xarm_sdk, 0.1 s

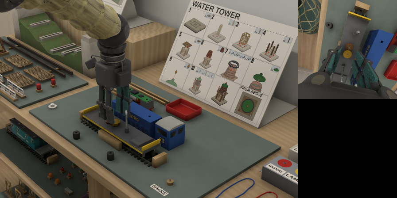R 689 124 90, 0 0 -100, 93 37 0, 41. Camera 394 -1005 734, 29 84 -46, 94 -33 -1
arm.set_servo_cartesian([688.7, 123.6, 89.8, -179.9, -0.1, 111.9])
arm.set_gripper_position(314)

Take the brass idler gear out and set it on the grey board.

arm.set_servo_cartesian([688.9, 123.5, 85.1, -179.9, -0.1, 111.9])
